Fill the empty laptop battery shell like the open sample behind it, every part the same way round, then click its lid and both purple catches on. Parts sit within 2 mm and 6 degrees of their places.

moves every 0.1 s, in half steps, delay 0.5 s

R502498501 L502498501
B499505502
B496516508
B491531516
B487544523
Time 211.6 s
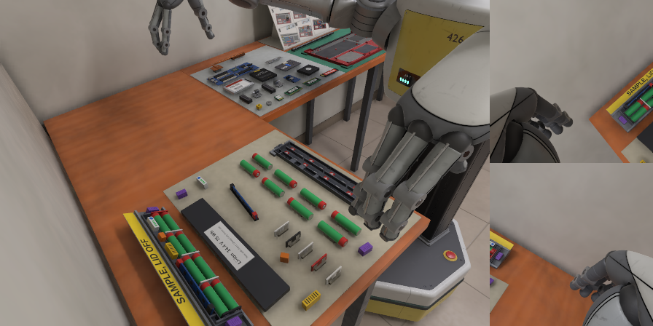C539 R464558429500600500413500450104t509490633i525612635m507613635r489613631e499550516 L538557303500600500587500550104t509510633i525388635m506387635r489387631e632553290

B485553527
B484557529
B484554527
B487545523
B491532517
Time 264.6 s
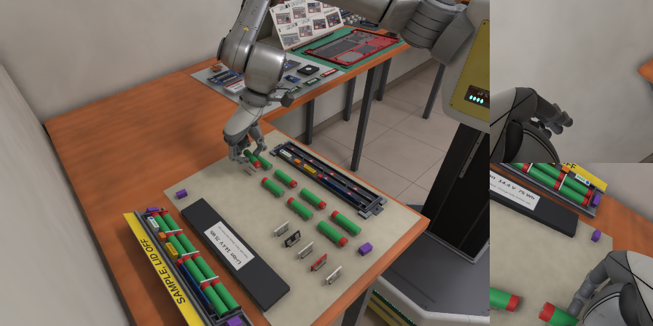C539 R495623397521597510410523464002t518539622i519567624m507548568r489546561e526538482 L587557266500600500579500561104t509510633i525388635m506387635r489387631e682553265

R536492516500600494500e494496473
R536494516497598494500e495496477
R537496515496598496500e497500484
R538496515497598497500e496504490
R538498515497600497500e496506496
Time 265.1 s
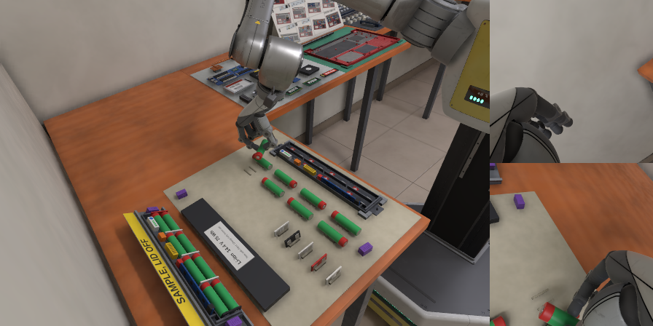C539 R503618400524596486417528549003t518539622i519566624m507549568r488547560e526533476 L587557266500600500579500561104t509510633i525388635m506387635r489387631e682553265

R539502513496600498500e497506503
R539504513494600500500e500506508
R538506512494598500500e501508513
R535508509494594500500e502508514
R531512507497580500500
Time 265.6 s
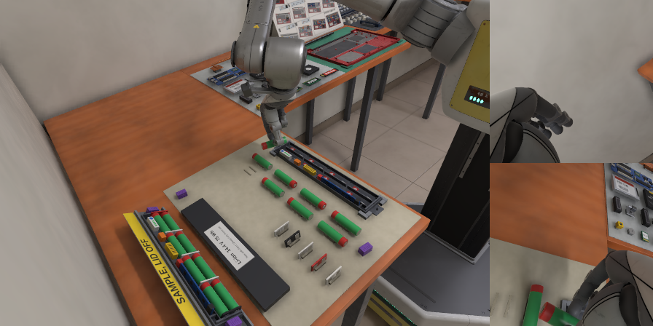C539 R512617403505595469486532594003t518539622i519566624m507549568r488547560e526532473 L587557266500600500579500561104t509510633i525388635m506387635r489387631e682553265

R524514505497562500500
R517516504497540500500
R511516503497524500500
hold
hold
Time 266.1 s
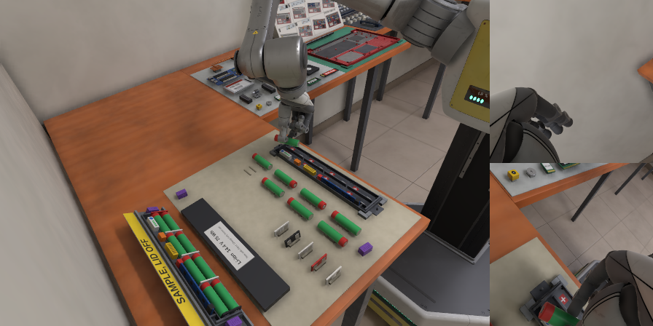C539 R519619406477593472561536570003t518539622i519566624m507549568r488547560e526533477 L587557266500600500579500561104t509510633i525388635m506387635r489387631e682553265

hold
R501508499500502500500
R502518496500506500500
R502520496
R501516499
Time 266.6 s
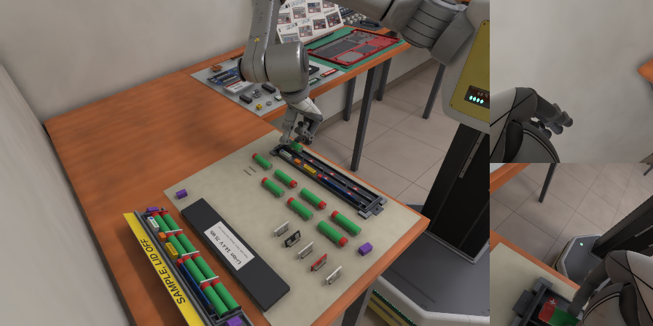C539 R522622407470593478578537551003t518539622i519566624m507549568r488547560e526535479 L587557266500600500579500561104t509510633i525388635m506387635r489387631e682553265

R501512501
R501510504
R501506504
R500504503
hold
Rt501507497i501493497
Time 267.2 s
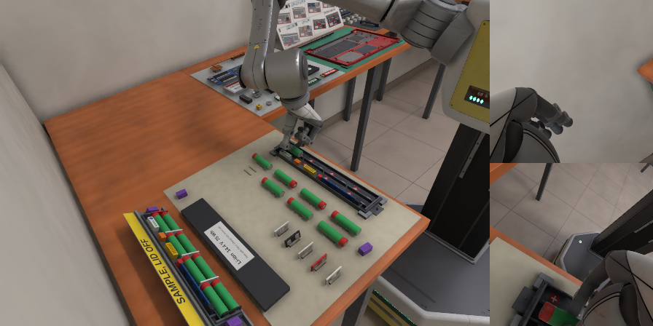C539 R522626406469593479579537549003t518539622i519566624m507549568r488547560e525537477 L587557266500600500579500561104t509510633i525388635m506387635r489387631e682553265

Rt500503499i500498499
Rt500499500i500501500
hold
Rt500499500i500502500
Rt500498500
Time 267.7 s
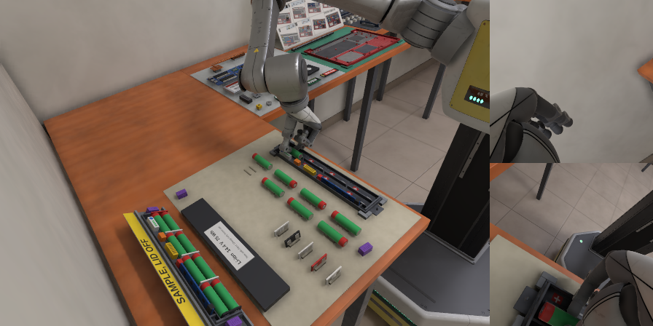C539 R522628406469593479579537549003t518539622i519566624m507549568r488547560e525538477 L587557266500600500579500561104t509510633i525388635m506387635r489387631e682553265

Rt499496500i499505500
Ri499506501
Ri499506501
Ri500505501
Rt500499500i500504501
hold
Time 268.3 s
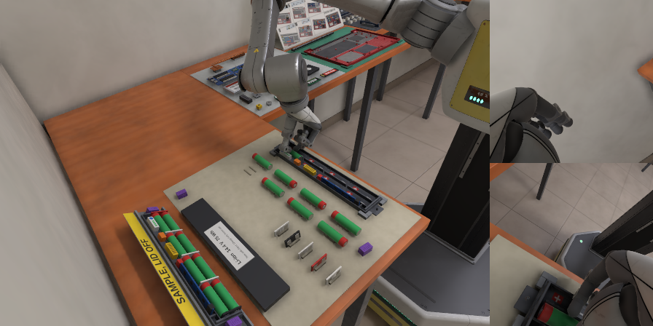C539 R522628406469593479579537549004t518538622i519567623m507549568r488547560e525538477 L587557266500600500579500561104t509510633i525388635m506387635r489387631e682553265

Ri500503501
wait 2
R503488503
R501472504t499496500i499504501m500499503r500499503
R496458501503500497500i499501500m500498507r500499505
R486454496506500492500i499498499m500498508r500499506e501484483
R458458484514498482500i500496499m500499508r500499506
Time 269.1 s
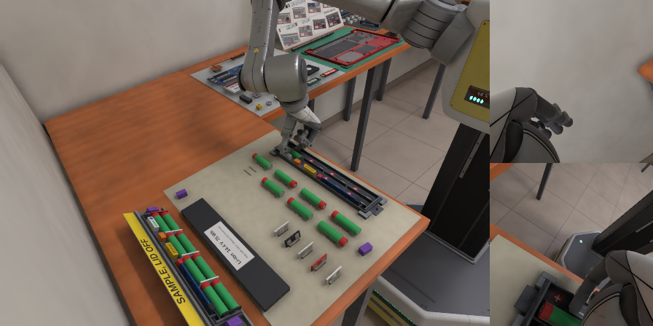C539 R522628406469593479579537549011t517534622i519572624m507549568r488547560e525538477 L587557266500600500579500561104t509510633i525388635m506387635r489387631e682553265

R433468474520498471500m500501506r501499505
R425486471523498466500m500501504r501498504
R431504474523498469500r501499503
R449512482517498480500r500499502
R469510490511498488500
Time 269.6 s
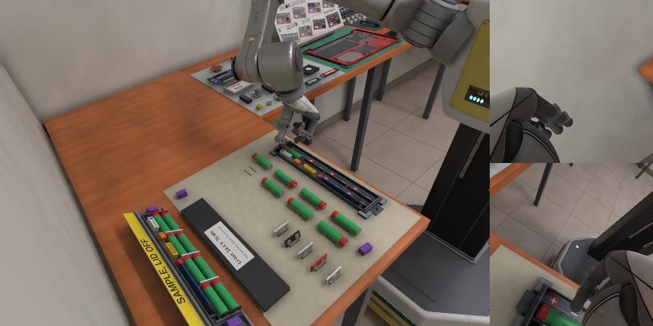C539 R520621406472594481580534550015t516530622i518575624m507546574r489546565e526535477 L587556266500600500579500561104t509510633i525388635m506387635r489387631e682553265

R489504497
hold
R501500501
R501500501500500500500
hold
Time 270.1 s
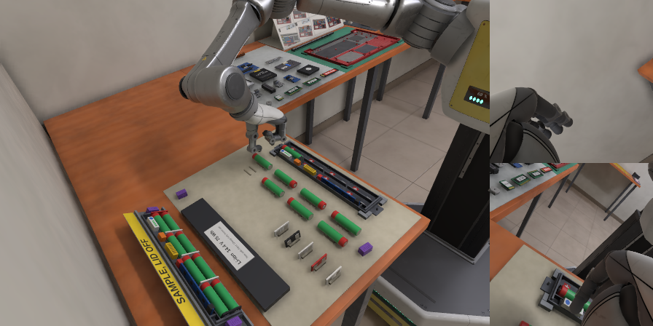C539 R504619400499600499584502555014t516530622i518572624m507547580r489544571e520541457 L587557265500600500579500561104t509510633i525388635m506387635r489387631e682553265

R501502501
R500516503
R497534506500498500500
R497542506
R497540506
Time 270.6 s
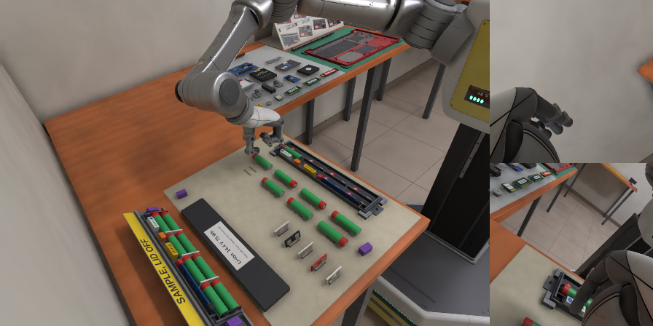C539 R503619400500600500584500555014t516530622i518572624m507547580r489543571e520543453 L587557266500600500579500561104t509510633i525388635m506387635r489387631e682553265

R500530506
R500522506
R501512504e499504490
R501506501
hold
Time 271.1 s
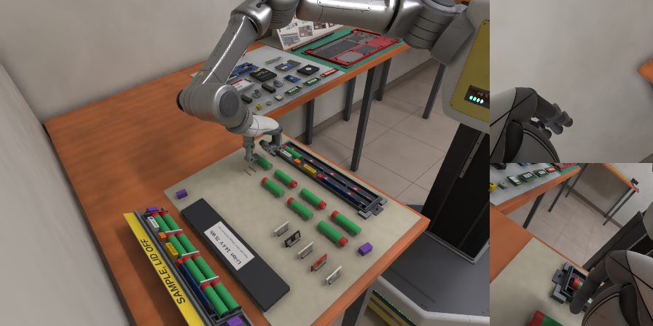C539 R502625400501600500583499556014t516530622i518572624m507547580r489543571e519546453 L587557266500600500579500561104t509510633i525388635m506387635r489387631e682553265

hold
Rt500502500i500498500
Rt501505500i500495500
Rt501505500
Rt501505500i501495500
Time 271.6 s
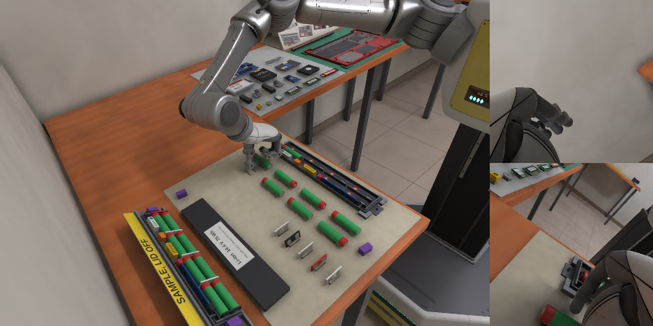C539 R502631401501600500583499556014t516530622i518572624m507547580r489543571e518548452 L587557266500600500579500561104t509510633i525388635m506387635r489387631e682553265

Rt501505500i501495500
Rt501505500i501495500
Rt500501500i500499500
Rt500504499i500496498m500500499r500500499
Rt501507497i501493496m500500497r500500497
Rt501509496i502491495
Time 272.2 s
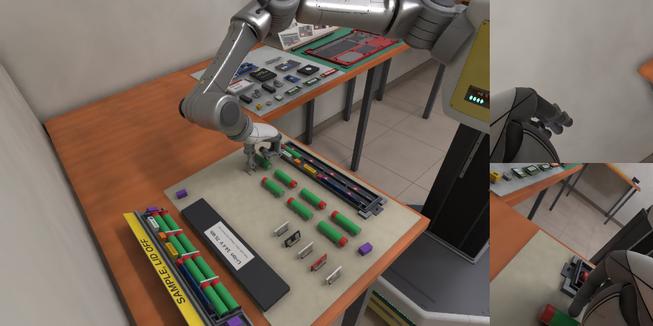C539 R502631401501600500583500556006t517535622i519567624m507547580r489543571e518548452 L587557266500600500579500561104t509510633i525388635m506387635r489387631e682553265

Rt501509496m500500497r500500497
Rt501510497m500500497r500500497
Rt501510497i501491497m500500497r500500497
Rt501510497m500500497r500500497
Rt501510497m500500497r500501497
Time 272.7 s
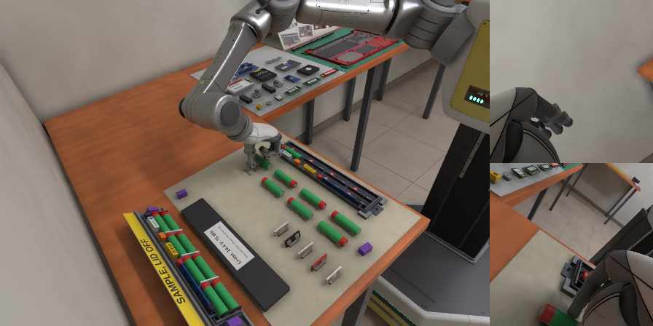C539 R502631401501600500583500556003t517536623i519564623m507547578r489543569e518548452 L587557266500600500579500561104t509510633i525388635m506387635r489387631e682553265

hold
R503496503t501510496i501491496m500500497r500501497
R503490503
R503482503t501510496m500500497r500501498
R504474502
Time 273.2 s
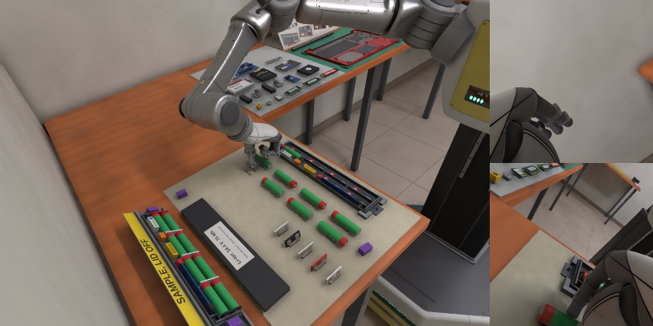C539 R502631401501600500583500556003t517537623i519564624m507547574r489543565e518548452 L587557266500600500579500561104t509510633i525388635m506387635r489387631e682553265

R510466505500500503500
R518460508498500504500t501510496m500501499r500501499
R540456515494500508500
R562460524489500512500
R583472532485500516500
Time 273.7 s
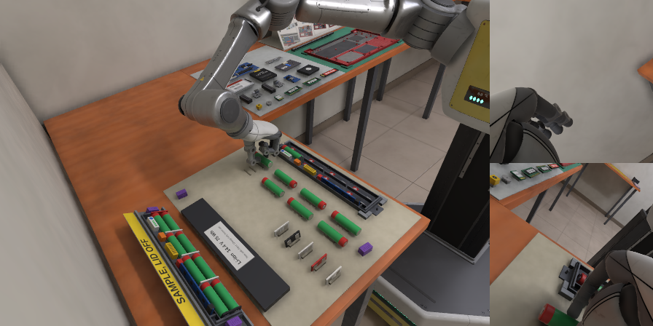C539 R502628401500600500583500556003t517537623i519564624m507547569r489545561e519547453 L587557266500600500579500561104t509510633i525388635m506387635r489387631e682553265

R592486536484500518500
R582504531487502515500e521478562
R561518523489502512500e514492539
R536524513
R517520507499500501500
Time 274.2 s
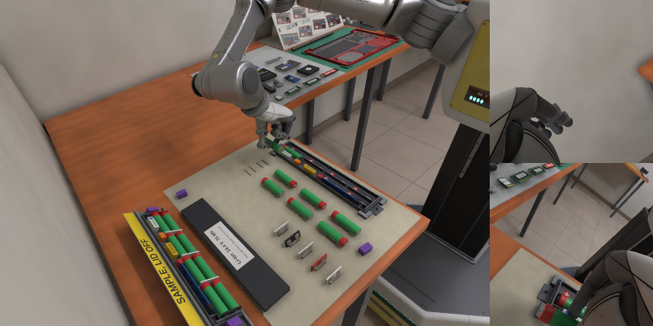C539 R511619405492600495583509555004t517537623i519564624m507548568r489546560e521540462 L587557266500600500579500561104t509510633i525388635m506387635r489387631e682553265

R506512503
hold
R503498503499500499500
hold
hold
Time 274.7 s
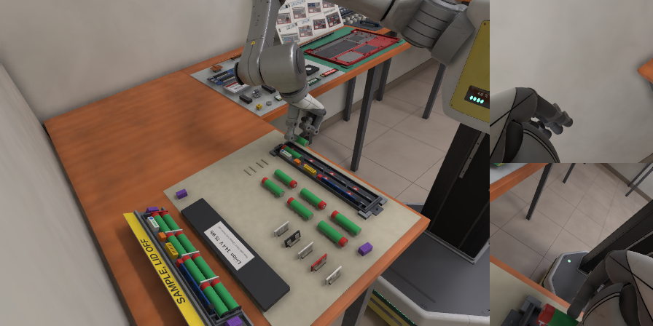C539 R526622410481597486581524553004t517537623i519564624m507548568r489546560e526535477 L587557266500600500579500561104t509510633i525388635m506387635r489387631e682553265

R501508499503500503500
R502518496504502504500
R502520496
R501516499
R501512501
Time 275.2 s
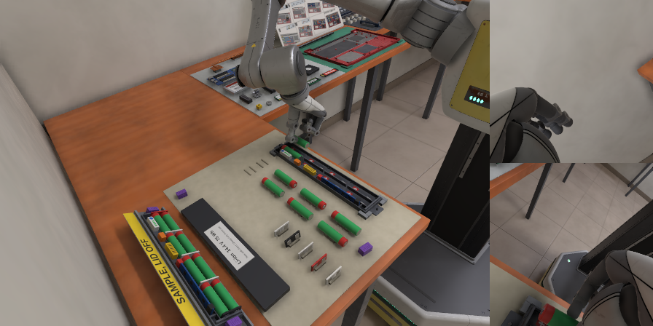C539 R527623410481597485581524553004t517537623i519564624m507548568r489546560e526536478 L587557266500600500579500561104t509510633i525388635m506387635r489387631e682553265

R501510504
R501506504
R500504503
hold
Rt501508497i501493497
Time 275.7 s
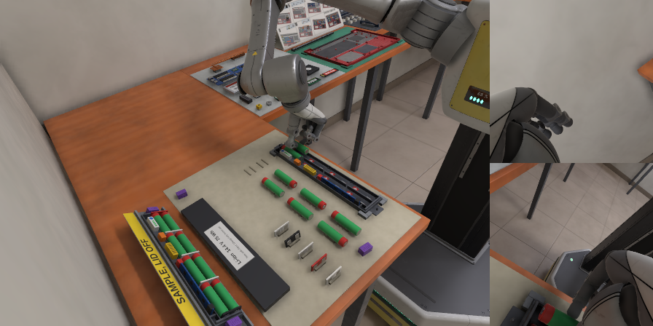C539 R527627410479597487581524553004t517537623i519564624m507548568r489546560e525537475 L587557266500600500579500561104t509510633i525388635m506387635r489387631e682553265

Rt500503499i500498499
Rt500499500i500501500
hold
Rt500498500i500502500m500500501r500500501
Rt500497500i500503500m500499502r500499502
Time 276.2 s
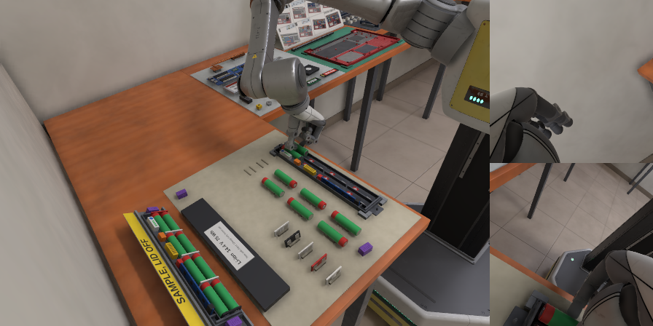C539 R526629410479597487581524553004t517537623i519564624m507548568r489546560e524538475 L587557266500600500579500561104t509510633i525388635m506387635r489387631e682553265

Rt499495500i499505500
Ri499506500
Ri499503500m500500505r500499504
Rr500499504
Rt500499500i500499500m500500504
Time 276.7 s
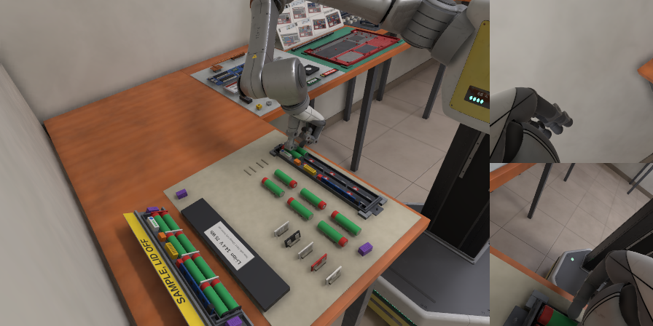C539 R526629410479597487581524553005t517536623i519565624m507548568r489546561e524538475 L587557266500600500579500561104t509510633i525388635m506387635r489387631e682553265

hold
hold
R503486503
R504472502t500502500i500499500m500500506r500499505
R505464490501494499500t501505500i501495500
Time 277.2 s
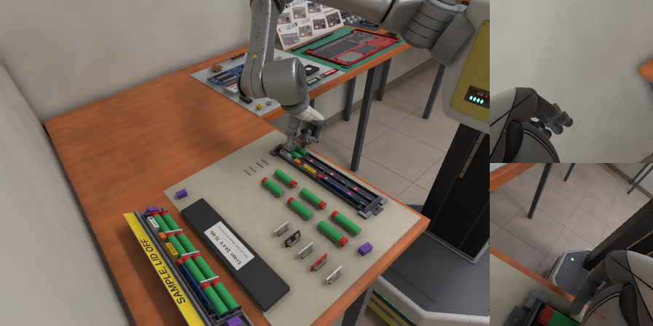C539 R526629410479597487581524553011t517532623i518571624m507547574r489544566e524538475 L587557266500600500579500561104t509510633i525388635m506387635r489387631e682553265

R503464473503486497500t500504499i500497499m500500504
R503468446506474495500t500501500i500499500
R504472424507464493500t500501500i499500500e485490400
R506478405507454493500t500504499i500497499e488492376
R507484397509448492500t500501500i500499500e496498364
R508488393510446493500t500502500i500499500
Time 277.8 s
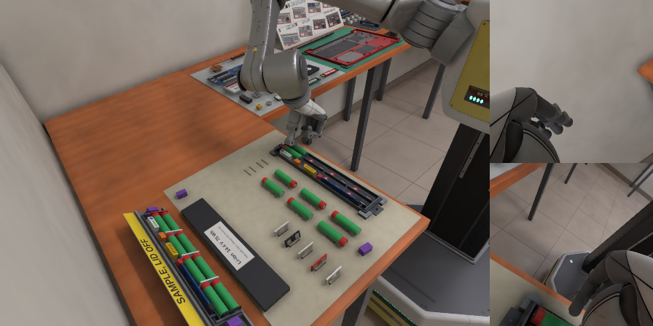C539 R527623409480597487580524555007t517534623i518567624m507547580r489543570e525537476 L587556266500600500579500561104t509510633i525388635m506387635r489387631e682553265

R508490390510446496500t500499501i500500501
R508494390510446496500
R508498393511448498500t500499500
R507498391511448501500
R508498393511446501500e561506364
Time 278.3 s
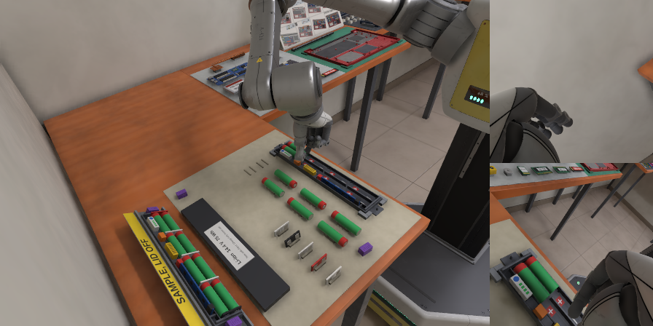C539 R528618387492599489555513583003t517537622i518566623m507547580r489543571e522534450 L587557266500600500579500561104t509510633i525388635m506387635r489387631e682553265

R510500391510446502500e576500364
R508502393510446505500
R507504391510446505500
R505504395510446505500
R505504410508454506500
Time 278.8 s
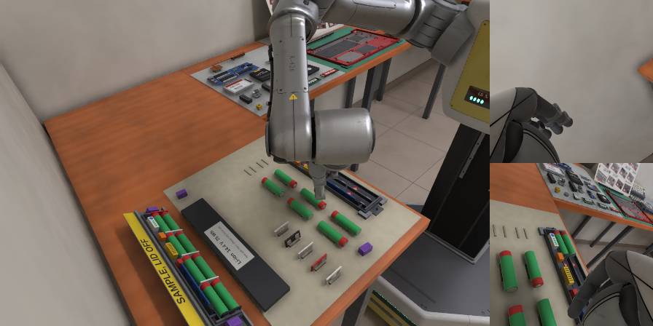C539 R530617358500600498511502599004t517536622i519566624m507547580r489543571e529538415 L587557265500600500579500561104t509510633i525388635m506387635r489387631e682553265

R505504428505462506500
R504504451503472506500
R502502469500482506500
R499500487498492504500
R499498499
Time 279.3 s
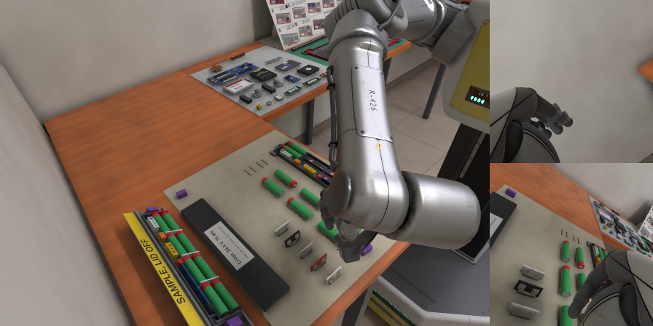C539 R532618330497600509464491593004t517536622i519566624m507547580r489543571e549542384 L587557265500600500579500561104t509510633i525388635m506387635r489387631e682553265

hold
hold
hold
hold
R498498507
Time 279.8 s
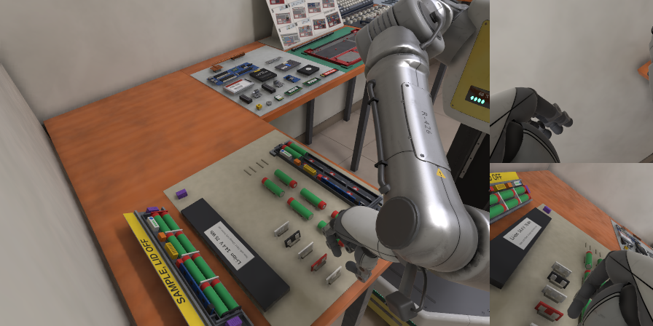C539 R533619320493599511448487585004t517536622i519566624m507547580r489543571e560548374 L587557265500600500579500561104t509510633i525388635m506387635r489387631e681553265

hold
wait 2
R497518506
R494534505500498500500
R493542504
R493538504
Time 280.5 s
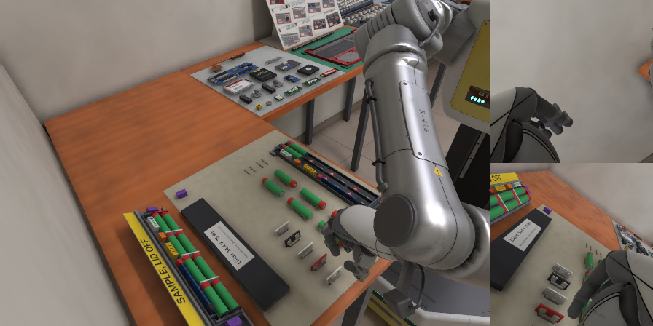C539 R533619320492599510448487585004t517536622i519566624m507547580r489543571e559547375 L587557265500600500579500561104t509510633i525388635m506387635r489387631e682553265

R496530504
R498522504
R498512504
R498506504
hold
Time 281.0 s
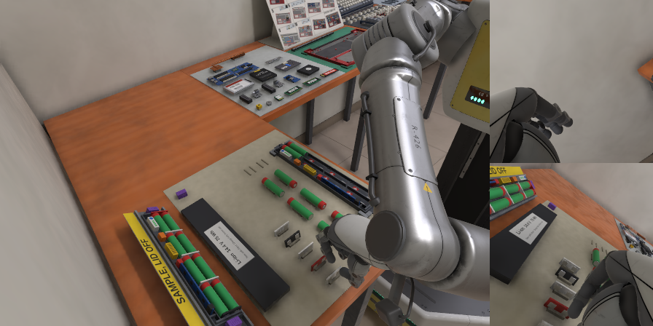C539 R531626320493599510448487584004t517536622i519566624m507547580r489543571e559551374 L587557265500600500579500561104t509510633i525388635m506387635r489387631e681553265

hold
Rt500502500i500498500
Rt501505500i501495500
hold
Rt501505500i501495500
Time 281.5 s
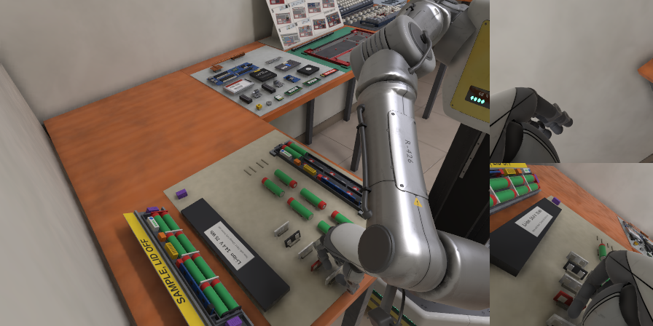C539 R530630320492599510448487584004t517536622i519566624m507547580r489543571e559555374 L587557265500600500579500561104t509510633i525388635m506387635r489387631e682553265

Rt501505500i500495500
Rt501505500i500495500
Rt500501499i500499499
Rt500504498i501496497m500500499r500500499
Rt500507496i501493495m500500496r500500497
Rt500508497i501492496
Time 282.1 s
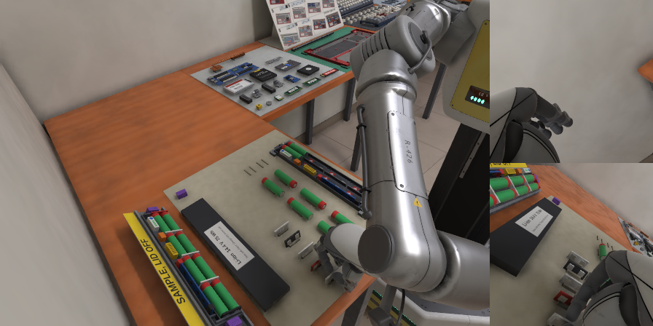C539 R530630320492599510448487584000t518541622i520560624m507547580r489543571e558555374 L587557265500600500579500561104t509510633i525388635m506387635r489387631e682553265

Rt500509497r500500497
Rt500509497m500500497r500500497
R501494504t500509497m500500497r500500497
R500488506t500509497m500500497r500500497
R500480506t500509497m500500497r500501497
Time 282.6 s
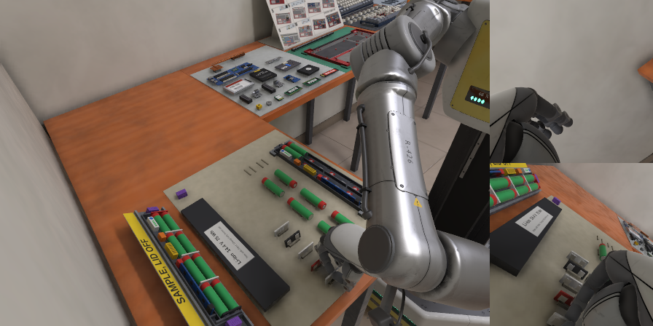C539 R530630320492599510448487584000t518543622i519558623m507547577r489543569e558555374 L587557265500600500579500561104t509510633i525388635m506387635r489387631e682553265

R501474507t500509496m500500497r500501497
R503470519t500508496m500500497r500501497
R501466534
R500466559t500508497m500501498r500501498
R500470584499502499500t500508497
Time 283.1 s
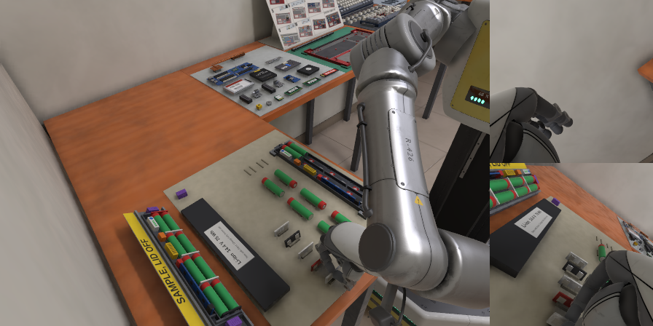C539 R530629320492599510448487584000t518543622i519558623m507547573r489543565e558554374 L587557265500600500579500561104t509510633i525388635m506387635r489387631e681553265

R498476605497502497500t500508497m500501498r500502499e445434577
R498480617t500508497
R500482622499500496500t500508497
R500488622t500508497
R498492623499500496500t500508497
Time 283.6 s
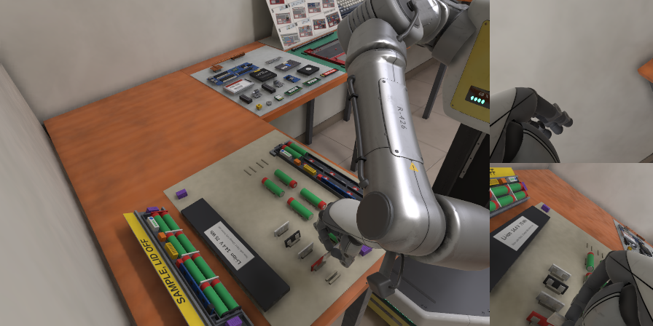C539 R530622329492599510448487584000t519543622i519558623m507548569r489545561e553544380 L587557265500600500579500561104t509510633i525388635m506387635r489387631e681553265

R498496626t500508497
R498496623500502497500t500508497
R500500622500502497500t500508497e474478594
R498506620500502497500t500508497e478484592
R498510617500500497500t500508497e481492593
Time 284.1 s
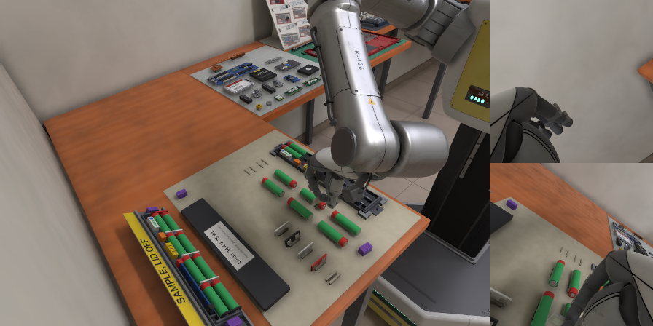C539 R530618358494600507447491584000t518543622i519558623m507548568r489547560e540528403 L587557265500600500579500561104t509510633i525388635m506387635r489387631e682553265

R498512599500500497500t500508497e483500580
R499516576t500508497e486508556
R500518548501502499500t500508497e490508531
R500516527t500508497
R501508510t500508497
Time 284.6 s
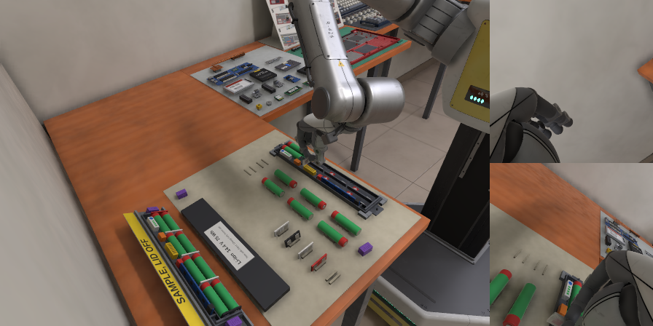C539 R530618389496600505447494585000t518543622i519558623m507548568r489547560e532521429 L587557265500600500579500561104t509510633i525388635m506387635r489387631e682553265

R501502504t500508496
Rt500508496
Rt500508497
Rt500508497
R501500501t500508497
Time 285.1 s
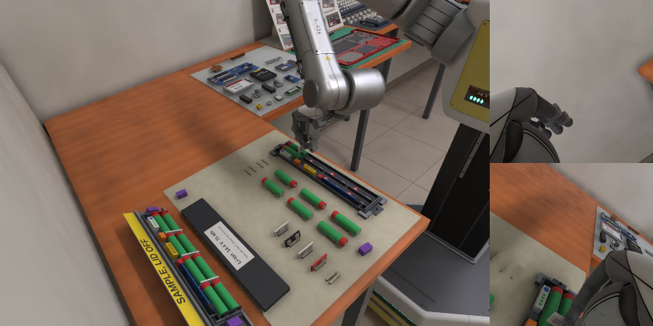C539 R530622403497600505448494585000t518543622i519558623m507548568r489547560e529521443 L587557266500600500579500561104t509510633i525388635m506387635r489387631e682553265

Rt500508497
R503500500t500508497
R503500500t500508496
Rt500508496
Rt500508496
Rt499508497
R500504500t499508497
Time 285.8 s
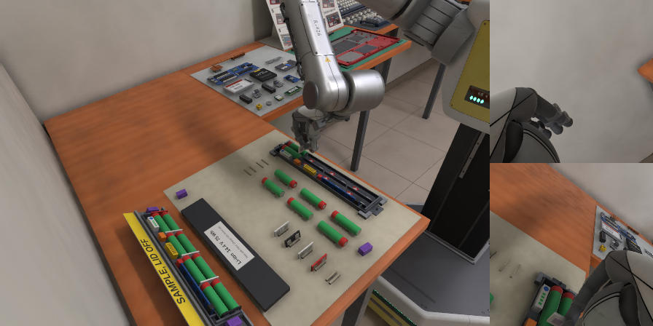C539 R530622403497600505448494585000t518543622i519558623m507548568r489547560e529522443 L587557266500600500579500561104t509510633i525388635m506387635r489387631e682553265

R500510497501498499500t499508497
R500514497t499508496
R500514500t499508496i501494497
R500510503t499508496
R500506503t499508497
R500506503t499508497
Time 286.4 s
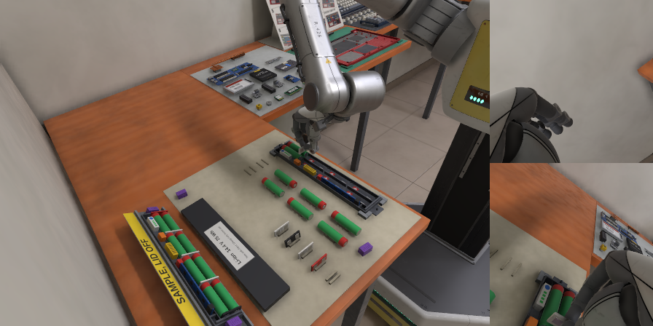C539 R530623403497600505448494585000t518543622i519558623m507548568r489547560e529522442 L587557266500600500579500561104t509510633i525388635m506387635r489387631e682553265

R500508503t499508497
R500510503t499508497
R500508503t499508496
Rt499508496
R503500503t499508496
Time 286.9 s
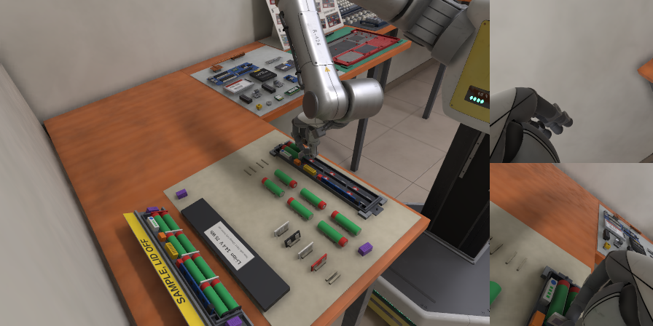C539 R530626402498600506447494585000t519543622i519558623m507548568r489547560e528524440 L587557266500600500579500561104t509510633i525388635m506387635r489387631e682553265

Rt500504499i501497499
Rt500500501i500500501
Rt500499500i500501500
hold
Rt500499499i500502499
